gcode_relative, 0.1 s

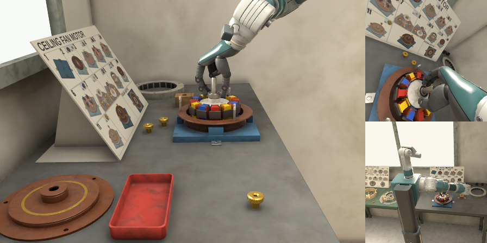R 460 -178 101, -4 -8 -100, 86 -50 0, 33, tips 14 22 125, 24 69 126, 7 70 126, -10 43 56, -22 42 50. Base. Camera 487 688 332, 6 -94 -34, -100 -5 -4

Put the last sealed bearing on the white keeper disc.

G91 G1 X0.2 Y-0.2 Z14.3 A0.0 B0.0 C0.0 S46.3
M100 (thumb) 0.5 -1.6 0.0
M100 (index) 0.0 2.4 0.0
M100 (middle) 0.0 1.9 0.0
M100 (ring) 0.0 -1.1 3.0
M100 (little) -0.2 -0.5 1.6
